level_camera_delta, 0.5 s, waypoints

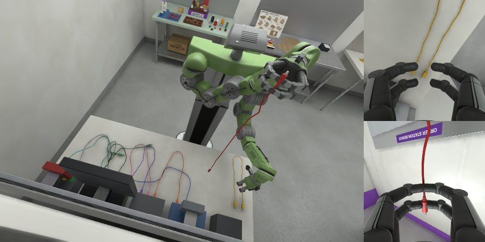R 286 270 327, -68 -3 -73, 73 0 -68, 0, tips 19 -6 129, 18 5 130, -18 10 129, -18 -10 129. L 529 1005 254, 1 100 -5, 98 0 20, 22, tips 19 19 131, 18 -19 131, -18 -19 131, -18 19 131. Base. Camera 1124, 11 81 58, 99 -14 0

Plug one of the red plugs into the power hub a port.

R500500500t500521481i500469468m500469473r500531473 L500500500500500500501i500500500m500500500r500500500 B500500500
